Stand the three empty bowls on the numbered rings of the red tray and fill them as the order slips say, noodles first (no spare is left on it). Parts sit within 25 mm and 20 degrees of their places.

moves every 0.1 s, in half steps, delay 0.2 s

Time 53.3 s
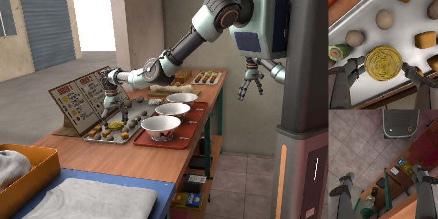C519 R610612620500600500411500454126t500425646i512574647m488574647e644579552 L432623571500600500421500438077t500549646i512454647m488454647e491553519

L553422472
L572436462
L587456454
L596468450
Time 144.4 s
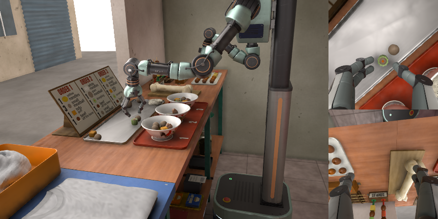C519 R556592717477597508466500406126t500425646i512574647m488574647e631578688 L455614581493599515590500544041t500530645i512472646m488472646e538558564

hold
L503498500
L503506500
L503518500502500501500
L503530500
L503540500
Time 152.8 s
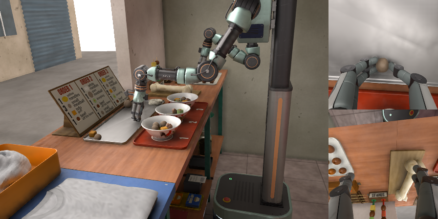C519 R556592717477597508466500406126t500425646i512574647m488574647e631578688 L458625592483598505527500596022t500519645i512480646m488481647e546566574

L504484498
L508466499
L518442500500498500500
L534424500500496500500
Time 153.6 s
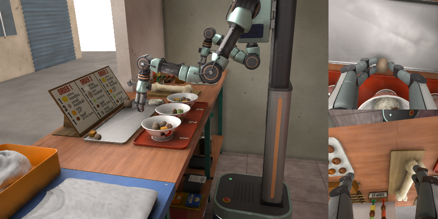C519 R556592717477597508466500406126t500425646i512574647m488574647e631578688 L465610592483598504525500597021t500519645i512481646m488481647e550568569

L601488500500490497500
L594510501500490497500
L572532502501492498500
L547548501
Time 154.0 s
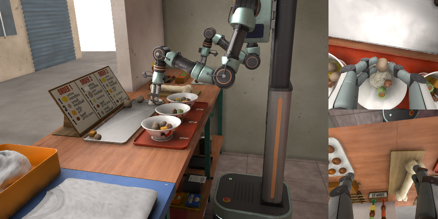C519 R556592717477597508466500406126t500425646i512574647m488574647e631578688 L485602591482598503518500598021t500519645i512481646m488481647e564572560

L527552499
L514546499
L506530500
L503520500t500497499
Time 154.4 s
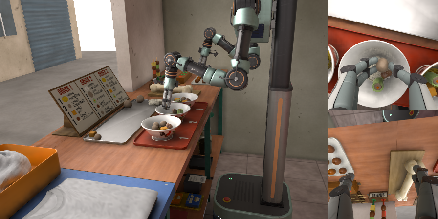C519 R556592717477597508466500406126t500425646i512574647m488574647e631578688 L496611591483598503514500599021t500519645i512481646m488481647e576574558

Lt500499500i500501500m500501500
Lt500501500i500499500m500499500
L502498501t500502500i500498500m500498500
Lt500503500i500496500m500496500
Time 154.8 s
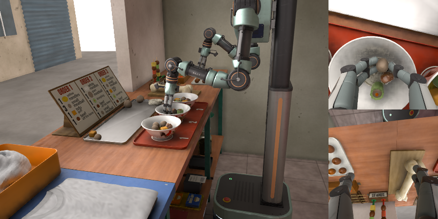C519 R556592717477597508466500406126t500425646i512574647m488574647e631578688 L497616591483599503515500599021t500519645i512481646m488481647e578575559

Lt500504500i500495500m500495500
Lt500505500
hold
hold
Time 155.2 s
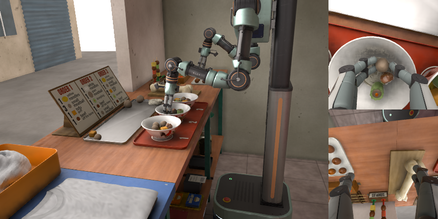C519 R556592717477597508466500406126t500425646i512574647m488574647e631578688 L497617591483598503515500599028t500523645i512477646m488477647e578575559

hold
hold
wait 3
L502482501
L498464506t500504500i500496500m500496500
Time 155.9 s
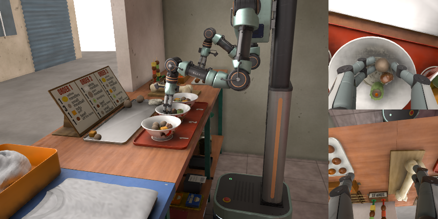C519 R556592717477597508466500406126t500425646i512574647m488574647e631578688 L497616591483598503515500599034t500526645i512475646m488475647e578575559

L479448521t500513500i500487500m500487500
L462442538500504503500t500513500i500487500m500487500
L443454557503512505500
L433474566506518508500
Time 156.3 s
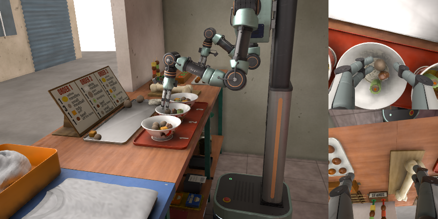C519 R556592717477597508466500406126t500425646i512574647m488574647e631578688 L494608594482598503515499599049t500534645i512467647m488467647e575575561

L427488572506522511500
L429496571508522512500
L429500571508524515500
L429502571508524515500
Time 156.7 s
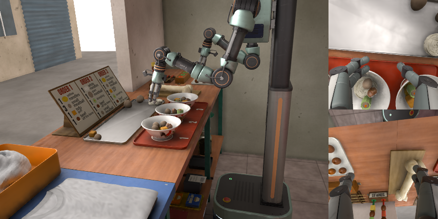C519 R555592717477597508466500406126t500425646i512574647m488574647e631578688 L479604609478597510528497596061t500540645i512461646m488461647e564575577

L429502571508524515500
L427502569507522517500
L426502571506522518500
L429504571506522518500
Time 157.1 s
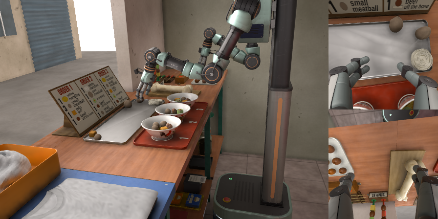C519 R556592717477597508466500406126t500425646i512574647m488574647e631578688 L463605625471593520545495589061t500540645i512461646m488461647e554571588

L429508571505522515500
L435512563505520515500
L446516554504514514500
L459522539503508508500
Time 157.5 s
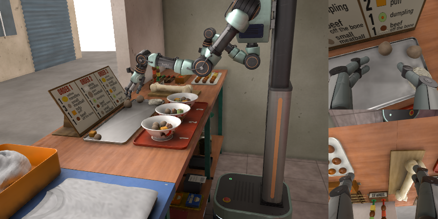C519 R556592717477597508466500406126t500425646i512574647m488574647e631578688 L447606640465589529560498580061t500540645i512461646m488461647e544564597

L478522523
L491520511500500503500
L499512502
L501502498
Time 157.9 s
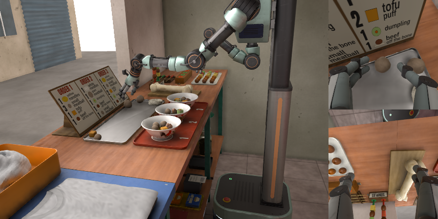C519 R556592717477597508466500406126t500425646i512574647m488574647e632578688 L439611648462587532564499577061t500540645i512461646m488461647e537556602

hold
hold
L500512500
L500526500
L501538498
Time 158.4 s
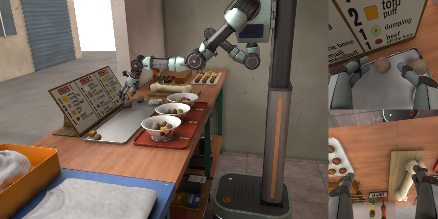C519 R556592717477597508466500406126t500425646i512574647m488574647e632578688 L439612648461587532564500577061t500540645i512461646m488461647e536556603

L503540497t500496500i500504500m500504500
L503532497t500488500i500512500m500512500
L503518500t500488500i500512500m500512500
L503506500t500498500i500502500m500502500
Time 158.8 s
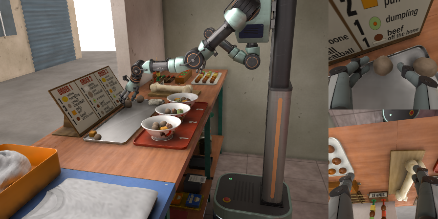C519 R556592717477597508466500406126t500425646i512574647m488574647e632578688 L438620648461587532564500577060t500539645i512462646m488462647e535554603

L503502500t500498499i500500499m500502499
Lt500497499
Lt500494499i500505500m500505499
Lm500505499
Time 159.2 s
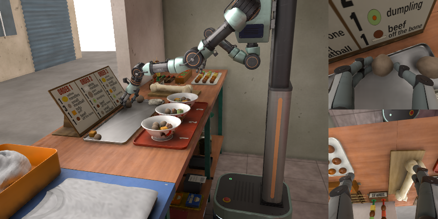C519 R556592717477597508466500406126t500425646i512574647m488574647e632578688 L438623648461586532564500577046t500532645i512469646m488468647e534554603

Li500504500
Lt500495499i500504499m500505499
hold
L503496500t500495499
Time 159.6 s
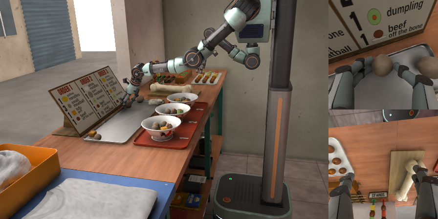C519 R556592717477597508466500406126t500425646i512574647m488574647e631578688 L438623648461586532564500577043t500530645i512471647m488470646e534554603

L504482498
L508466494500502500500
L518448482500504500500
L533438465498506499500
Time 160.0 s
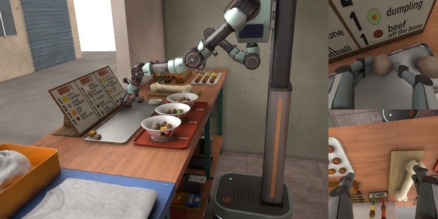C519 R556592717477597508466500406126t500425646i512574647m488574647e631578688 L439622648461587532564500577041t500530645i512472646m488470646e535554603

L551442447497516497500
L563452433494530495500
L572466422492540493500
L573474418494546495500
